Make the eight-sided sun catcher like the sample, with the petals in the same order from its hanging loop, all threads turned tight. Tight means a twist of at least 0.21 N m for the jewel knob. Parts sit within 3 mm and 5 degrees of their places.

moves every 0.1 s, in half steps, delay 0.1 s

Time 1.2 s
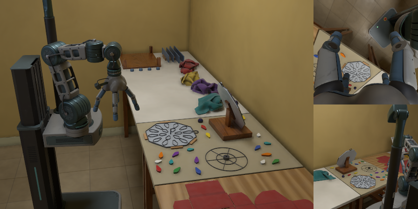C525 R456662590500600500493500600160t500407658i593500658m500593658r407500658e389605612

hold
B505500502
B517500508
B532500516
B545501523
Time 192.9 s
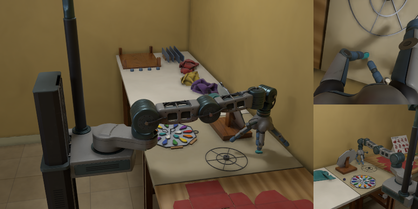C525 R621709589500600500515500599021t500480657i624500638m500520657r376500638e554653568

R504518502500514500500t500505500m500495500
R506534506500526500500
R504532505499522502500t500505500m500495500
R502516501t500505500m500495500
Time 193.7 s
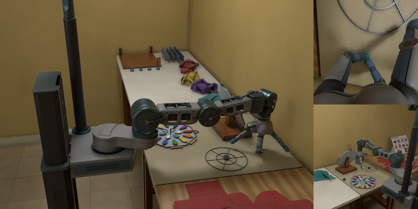C525 R621714589500600500528500596004t500489658i624500638m500512658r376500638e554658570

Rt500507496i493500506m500489494r507500506
R500502500i493500506r507500505
Ri493500505r507500505
R500500500i493500505r507500505
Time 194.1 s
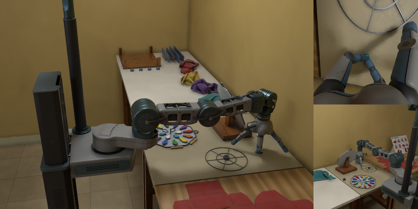C525 R621714589500600500527500596002t500490657i617500644m500511657r383500643e554658570

R500498500i493500505r507500505
R497484501500502500500i493500505r507500504
R490460501501504498500i493500505r507500504
R469450504501512498500i493500504r506500504
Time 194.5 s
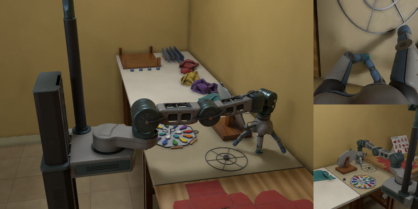C525 R621711590500600500529500596002t500490657i608500651m500511657r392500649e554655569

R437456507502526501500i494500503
R409470513502536501500i496500502r504500503e448464454
R389482517502542501500i495500502r505500503e437474457
R376494520504548502500i495500502r506500503
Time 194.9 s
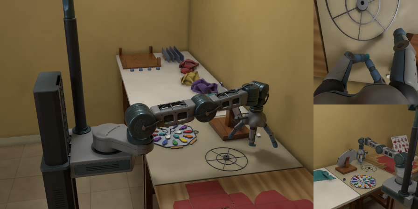C525 R607704592501600500546500589002t500490657i602500654m500511657r396500653e543649560

R370500526505552503500
R368500534505554503500
R371502546504554505500
R376502558504556505500
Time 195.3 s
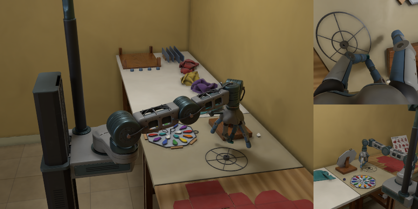C525 R581704597502600502575497566002t500490657i598500655m500511657r401500655e522649557

R382502571503556504500
R388502581503556504500
R394502588504554505500e431492540
R398500588504554505500
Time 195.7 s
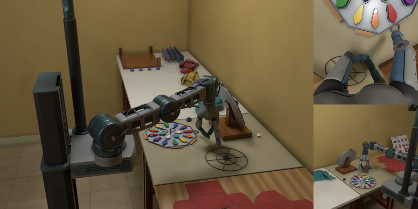C525 R554704615502600504597497526002t500490657i598500655m500511657r401500655e504648564

R400500589503554504500
R399502591503554504500e450504546
R400504589504554502500e476518544
R407512584504550502500
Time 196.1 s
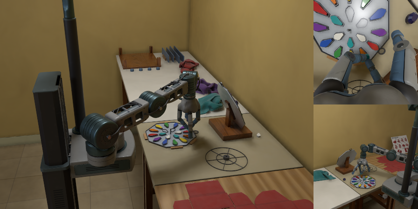C525 R536704631502600505600498492002t500490657i598500655m500511657r401500655e494650574

R430530562503538504500
R456542540503524504500
R483536516
R495516504
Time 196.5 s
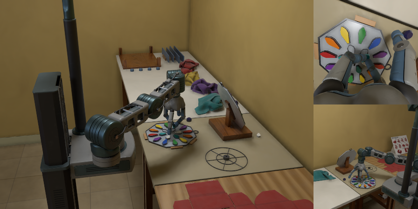C525 R523711643502600506594500467002t500490657i598500655m500511657r401500655e493657579

hold
R500500500500500500500
hold
hold
R501504498
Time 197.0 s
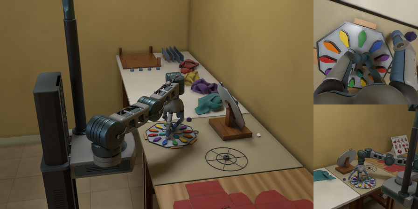C525 R522711643502600506595500467002t500490657i598500655m500511657r401500655e493658579

R499508497
R497508496
R497506496
R498504499497500501500
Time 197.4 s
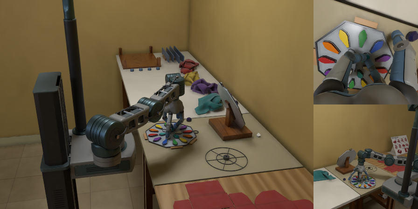C525 R522713642502600506595500467002t500490657i598500655m500511657r402500655e493659579

hold
R502504501495500502500
R500504500494500503500
R501502503495500502500
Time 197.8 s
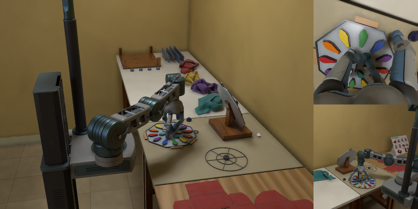C525 R522713642500600502594500467002t500490657i598500655m500511657r402500655e495658580

hold
hold
hold
Rt500506497i502500499m500490495r498500500
R500496500t500502499i511500494m500495498r489500494
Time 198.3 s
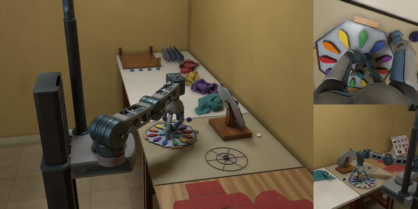C525 R522713643500600501594500467002t500490657i599500655m500511657r400500655e495658581

R500492500t500498500i520500488m500501499r481500488
R500484500t500496500m500503500r482500488
R500470500i513500491r484500488
R498462499497500501500t500498501i510500492
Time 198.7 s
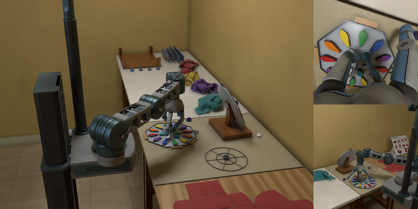C525 R522709643500600501594500467008t500487657i618500643m500513657r380500641e495654581

R498472499r494500495
hold
R503498499i502500498
hold
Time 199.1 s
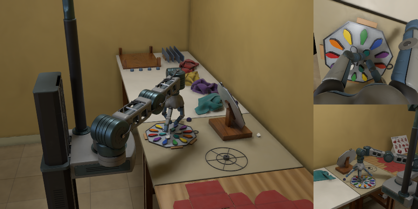C525 R522706642500600500594500467008t500486658i623500639m500514657r376500638e495650581

R500500500
Rt500503500i496500504m500500501r505500504
Rt500513498i481500514m500499502r525500518
Rt500530491i439500530m500507507r561500530
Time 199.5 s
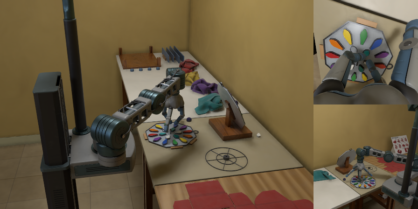C525 R522706642500600500594500467004t500491658i619500643m500514658r382500644e495650581

Rt500538485i416500526m500511509r583500525
Rt500532483i423500514m500511507r575500513
Rt500519488m500502502
Rt500510492m500498500r527500498
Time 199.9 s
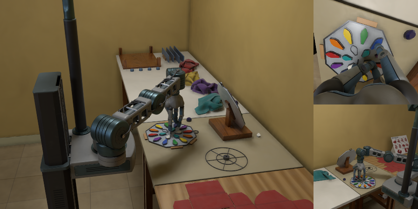C525 R522706642500600499594500467000t500522648i535500669m500532668r452500670e495650581

Rt500504496i491500499m500495499r515500499
Ri493500494m500486492r531500490
Rt500488506i491500480m500489478r527500478
Rt500484507i494500463m500487462r526500461
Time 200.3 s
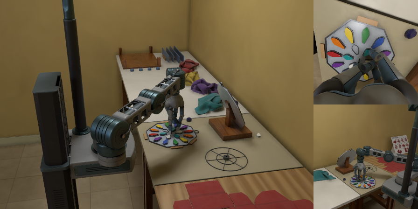C525 R522706642500600499594500467000t500519649i519500657m500529659r466500662e495649581

Rt500477511i500500462m500492465r517500462
Rt500483508i503500478m500492471r508500472
Rt500492503i503500492m500501489r501500485
Ri502500496m500503496r497500494
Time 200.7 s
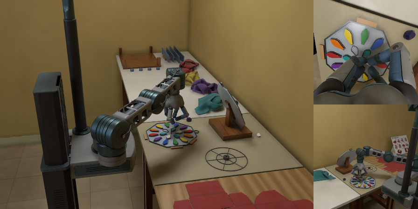C525 R522706642500600500594500467003t500500657i520500629m500521628r482500627e495650581

Ri501500496m500501496r497500497
Rt500489500m500499496
Ri500500498
Rt500483504
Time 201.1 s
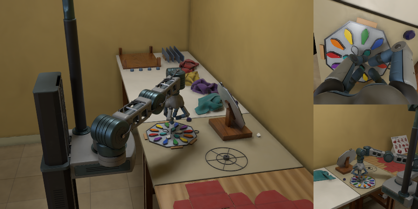C525 R522706642500600500594500467012t500491657i521500625m500522625r479500624e495650581

Rt500470509m500499500
Rt500469508m500499500
Rt500468505
Rt500468501
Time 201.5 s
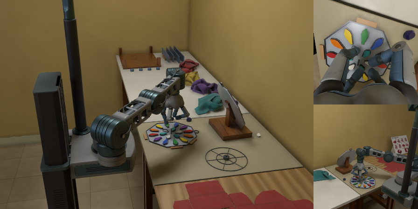C525 R522706642500600500594500467050t500451667i521500624m500521625r479500624e495650581

Rt500468498
Rt500472495
Rt500477494
Rt500479492
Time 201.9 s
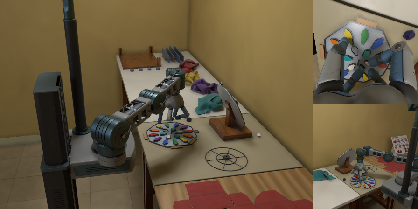C525 R522706642500600500594500467086t500416662i521500624m500521625r479500624e495650581

Rt500479491
Rt500481490
R501496498
R507470495500504500500
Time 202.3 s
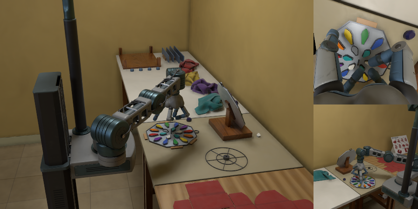C525 R522706642500600500594500467107t500394651i521500624m500521625r479500624e495650581

R519444485501508498500
R549442460502520496500
R579460433503532495500
R599480417505540496500e534498450
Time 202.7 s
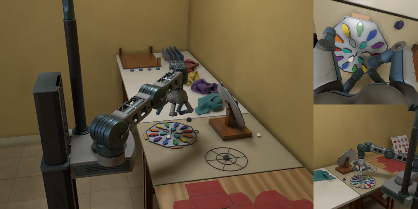C525 R532696635502600501589498455108t500394651i521500624m500521625r479500624e497642576

R604492413505542496500
R605500414505542496500
R604502413506542494500
R605500414506542494500
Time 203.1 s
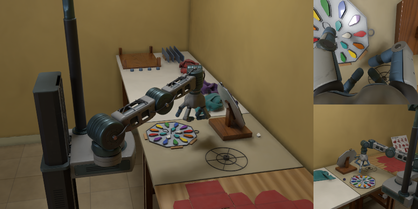C525 R553695617506600503571498430108t500394651i521500624m500521625r479500624e505644565

R606500412506542494500
R605500414506542494500
R604500413506542492500
R603498414508540493500
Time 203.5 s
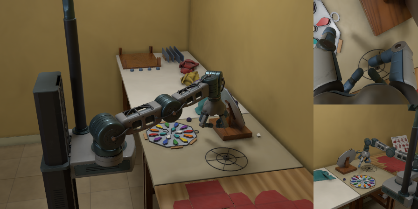C525 R576695599511599505547499412108t500394651i521500624m500521625r479500624e514648556

R605500415508540493500
R607500415507542495500
R607500419510542494500
R615500439510542494500
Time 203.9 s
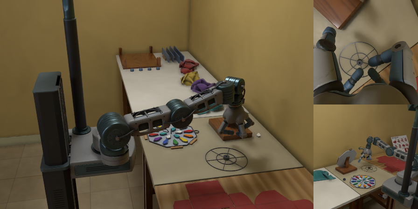C525 R598695581516598508518505402108t500394651i521500624m500521625r479500624e525648548

R619498469510540494500
R608498531507530495500
R587498583503518495500e558468586
R565500619
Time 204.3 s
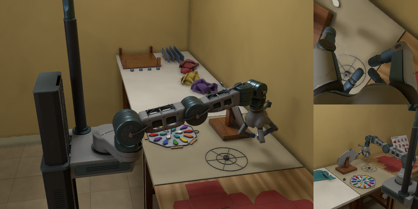C525 R620696584519598510496511401108t500394651i521500624m500521625r479500624e540643555

R551510625
R539550605499500497500
R526586575
R511594538
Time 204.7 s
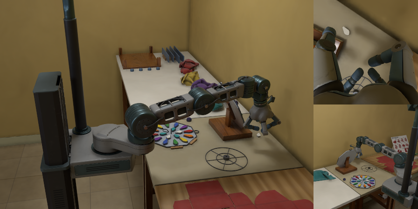C525 R628707605520598509495510401108t500394651i521500624m500521625r479500624e548647572

R503578515e499540511
R499544506e497528501
R498516504
hold
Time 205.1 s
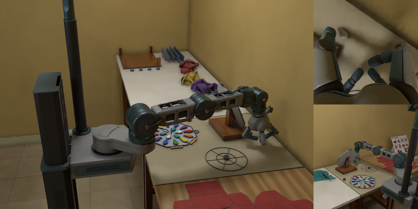C525 R628715606521597509495510401108t500394651i521500624m500521625r479500624e548652574

hold
hold
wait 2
R499500502
hold
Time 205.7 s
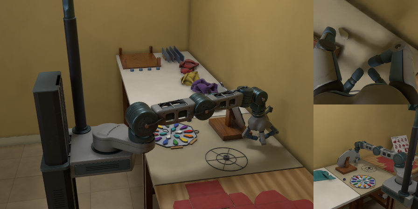C525 R628715606521597509495510401108t500394651i521500624m500521625r479500624e548652574

hold
hold
R510506490
R519514481
R518524483
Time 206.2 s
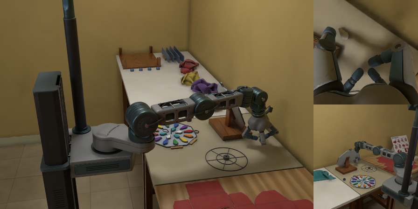C525 R630716604521597509495510401108t500394651i521500624m500521625r479500624e549653573

R507526490
R497516485
R488506471
R480504448t500503502
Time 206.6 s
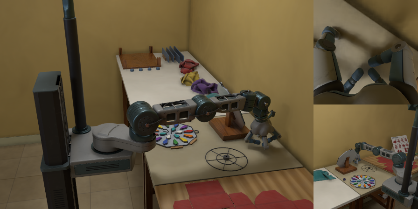C525 R631720602521597509495510401110t500391649i521500624m500521625r479500624e549654571

R472504433t500505504e469500443
R466502423t500508505e466504436
R464502419t500510506
R466504420t500512506
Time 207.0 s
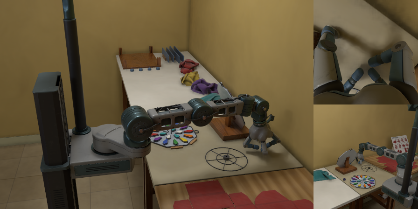C525 R625719588522597510495511401109t500393651i521500624m500521625r479500624e542654558

R467506426t500510504
R473506440t500508502
R479508455t500504501
R488508475t500500499
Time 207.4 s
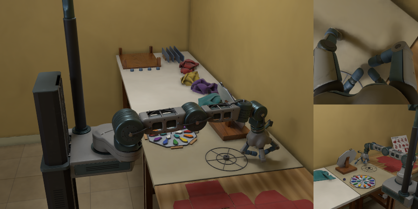C525 R619719574522597511495512401104t500398652i521500624m500521625r479500624e536653548

Rt500496499
Rt500495498
Rt500499501
Rt500500501
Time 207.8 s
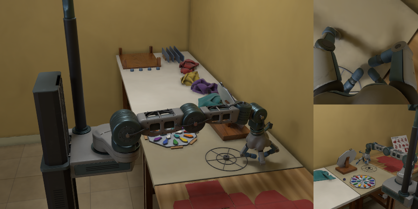C525 R619720573521597510495511401110t500392649i521500624m500521625r479500624e535653548

Rt500502503
Rt500505503
Rt500508504
Rt500504501
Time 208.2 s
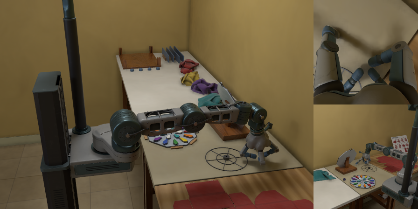C525 R619720573521597510495511401109t500392651i521500624m500521625r479500624e535653548

R499504497
Rt500503500
Rt500505501
Rt500505502
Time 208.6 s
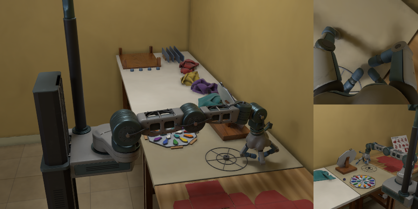C525 R619720573521597510495511401108t500394650i521500624m500521625r479500624e535653548

Rt500504503
Rt500504504
Rt500508506
Rt500508506
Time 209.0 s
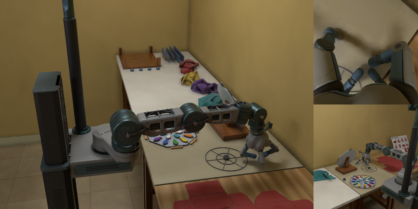C525 R619719573521597510495511401107t500395651i521500624m500521625r479500624e535652548

Rt500505504
Rt500502502
Rt500499499
R500500500t500493494
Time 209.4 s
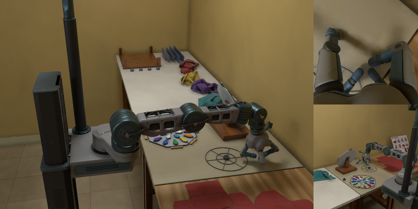C525 R619719573521597511495512401107t500395653i521500624m500521625r479500624e535652547

R499490502t500492494
R499480502t500493493
R499470502t500501500
R500460504497500501500t500505503e502484508
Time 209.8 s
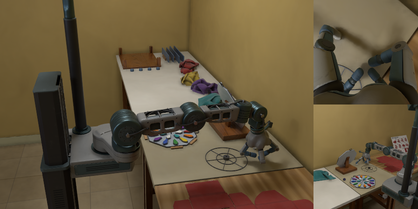C525 R618716573521597509495510401114t500388646i521500624m500521625r479500624e535650548

R500454513498500504500t500505504e511482513
R500448538496500507500t500503503e517478532
R497452560495500513500e530474550
R496468571494500515500e531478560
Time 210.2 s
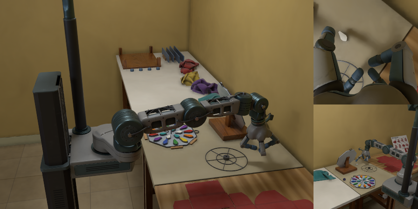C525 R618707578517598508495509400109t500393650i521500624m500521625r479500624e539646554

R497486560493500512500t500501500e526492557
R498494533
R501496512499500502500
R498502499
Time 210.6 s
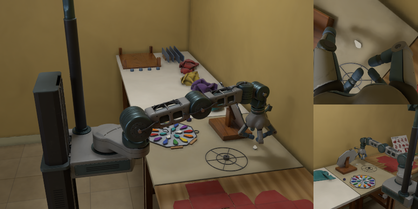C525 R617704588511599504495505400108t500394651i521500624m500521625r479500624e543645562

hold
hold
hold
hold
